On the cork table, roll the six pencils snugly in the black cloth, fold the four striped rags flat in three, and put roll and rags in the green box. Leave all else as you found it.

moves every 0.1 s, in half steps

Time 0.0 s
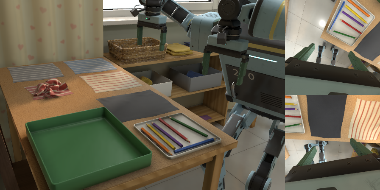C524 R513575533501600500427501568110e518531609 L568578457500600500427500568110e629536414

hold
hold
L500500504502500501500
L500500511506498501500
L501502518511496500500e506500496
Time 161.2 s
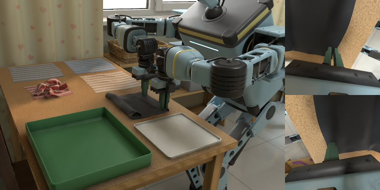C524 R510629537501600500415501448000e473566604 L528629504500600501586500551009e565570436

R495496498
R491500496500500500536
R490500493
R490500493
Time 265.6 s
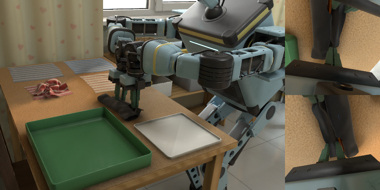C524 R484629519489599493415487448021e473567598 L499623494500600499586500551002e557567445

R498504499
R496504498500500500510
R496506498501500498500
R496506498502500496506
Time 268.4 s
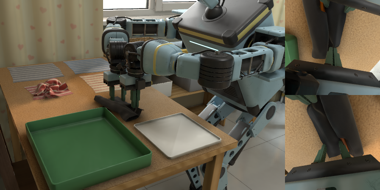C524 R482630518501600499415500448039e473567595 L499623494500600499586500551002e557567445

hold
hold
hold
R500506500500500500500
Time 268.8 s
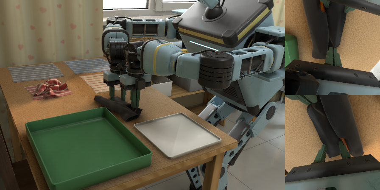C524 R482630518501600499415500448039e473567595 L499623494500600499586500551002e557567445

hold
hold
L500500500
hold
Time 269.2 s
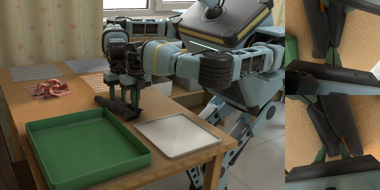C524 R482630518501600500415500448039e473567595 L499623494500600499586500551002e557567445

R498508499
hold
R500506500
hold
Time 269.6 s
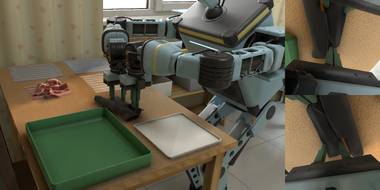C524 R482630518501600500415500448039e473567595 L499623494500600499586500551002e557567445

hold
hold
R498506499500500500496
hold
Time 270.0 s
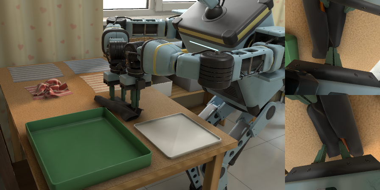C524 R482630518501600500415500448036e473567595 L499623494500600499586500551002e557567445

R500506500500500500497
R500508500500500500490
R500506500500500500497
R500506500500500500505
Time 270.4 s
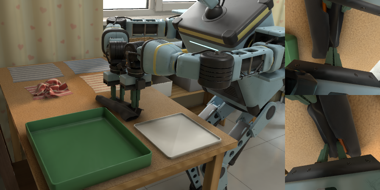C524 R482630518501600500415500448026e473567594 L499623494500600499586500551002e557567445

hold
hold
R500508500500500500496
R500506500
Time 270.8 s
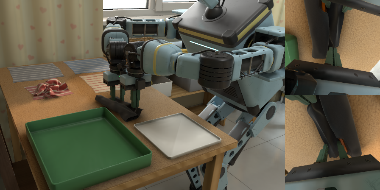C524 R482630518501600500415500448030e473567594 L499623494500600499586500551002e557567445

R500506500500500500496
hold
R500506500500500500496
hold
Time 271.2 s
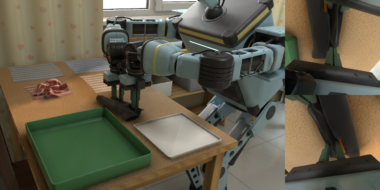C524 R482630518501600500415500448020e473567594 L499623494500600499586500551002e557567445

R500508500500500500497
hold
R500506500500500500497
hold
